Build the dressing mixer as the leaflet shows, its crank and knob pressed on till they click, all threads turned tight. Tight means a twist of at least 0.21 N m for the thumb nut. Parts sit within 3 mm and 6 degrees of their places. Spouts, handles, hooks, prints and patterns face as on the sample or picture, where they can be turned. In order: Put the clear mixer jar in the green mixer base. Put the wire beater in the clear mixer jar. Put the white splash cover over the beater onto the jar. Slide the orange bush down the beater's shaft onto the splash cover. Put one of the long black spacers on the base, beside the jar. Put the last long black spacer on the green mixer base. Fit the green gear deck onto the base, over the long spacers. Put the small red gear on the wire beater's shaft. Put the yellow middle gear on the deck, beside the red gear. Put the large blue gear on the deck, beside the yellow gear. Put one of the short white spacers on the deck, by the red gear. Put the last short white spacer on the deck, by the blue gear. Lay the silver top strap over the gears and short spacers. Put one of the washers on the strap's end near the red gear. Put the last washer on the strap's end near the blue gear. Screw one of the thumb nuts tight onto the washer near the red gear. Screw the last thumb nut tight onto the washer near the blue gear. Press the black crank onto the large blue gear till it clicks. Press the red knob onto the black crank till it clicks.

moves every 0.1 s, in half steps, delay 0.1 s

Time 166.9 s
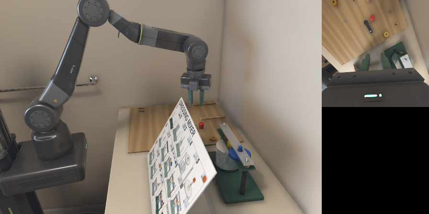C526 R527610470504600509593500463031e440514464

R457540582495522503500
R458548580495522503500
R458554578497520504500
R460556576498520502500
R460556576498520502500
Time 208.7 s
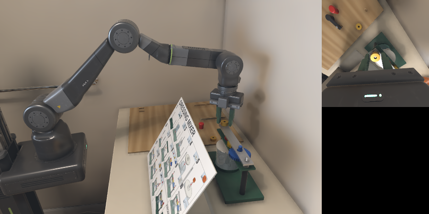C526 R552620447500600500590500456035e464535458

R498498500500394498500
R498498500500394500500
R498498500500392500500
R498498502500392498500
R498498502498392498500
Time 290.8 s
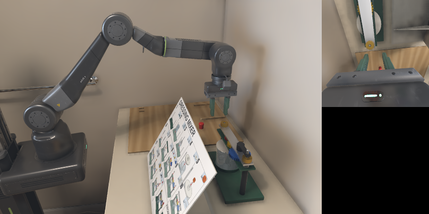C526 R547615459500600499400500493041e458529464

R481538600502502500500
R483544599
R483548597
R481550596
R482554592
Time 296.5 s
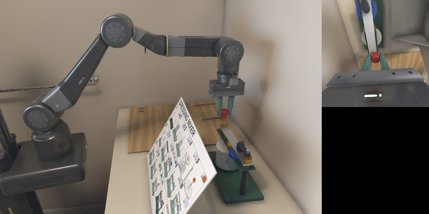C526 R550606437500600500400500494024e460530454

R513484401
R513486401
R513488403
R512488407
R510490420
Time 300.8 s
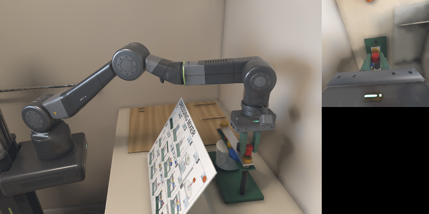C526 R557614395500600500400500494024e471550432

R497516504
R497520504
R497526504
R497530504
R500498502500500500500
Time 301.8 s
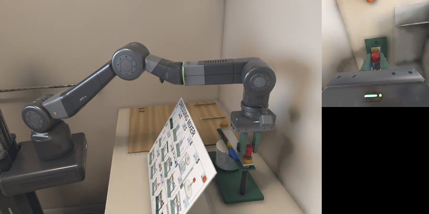C526 R557614394501600499400501495024e471550432

R495492505502500500500
R493488505
hold
R495494503
hold
hold
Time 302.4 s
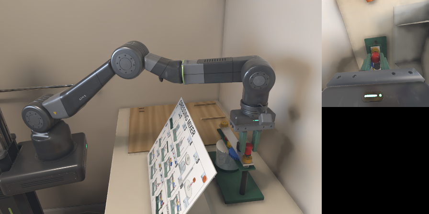C526 R556613395501600500400501495024e471549432

R496502501
R496506501
hold
R498500502500500502512
hold
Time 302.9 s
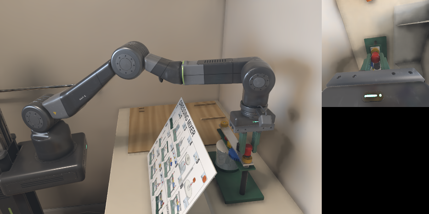C526 R556614395501600500400501495024e471549432

hold
hold
hold
hold
R495496503
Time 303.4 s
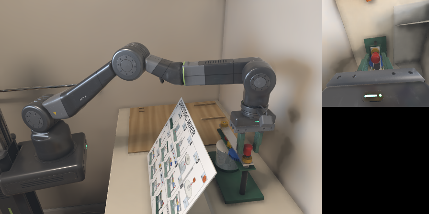C526 R556614395500600500400500495036e471550432

R495486503
R498470502
R493448503
R485434505500500500534
R465436512
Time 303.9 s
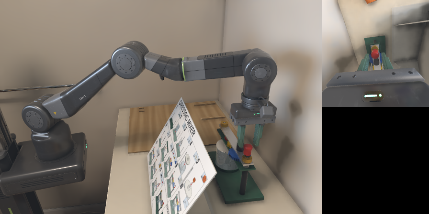C526 R556606395500600500400500495036e471549432

R448452517
R450468518
R465482512
R485492505
R493496503
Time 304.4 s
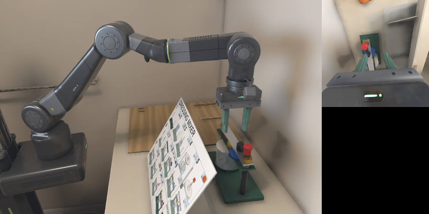C526 R546597398500600500400500495068e460533435

hold
hold
R498498502
hold
hold
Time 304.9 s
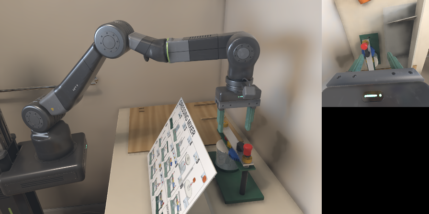C526 R546597398500600500400500495070e460533435

hold
hold
hold
hold
hold
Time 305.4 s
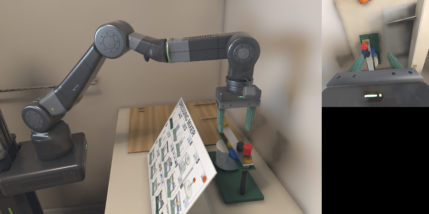C526 R546597398500600500400500495070e460533435

done
